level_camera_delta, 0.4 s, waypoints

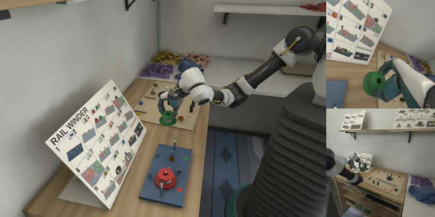R 25 511 755, 1 100 1, -74 0 67, 43, tips 15 15 124, 24 74 125, 6 73 125, -10 43 56, -22 41 51. Base. Camera 642, 0 54 84, 100 0 0

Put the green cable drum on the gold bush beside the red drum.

R513500344499444500485t502531492i498483496m500485495r500500500l500500500 B500500500
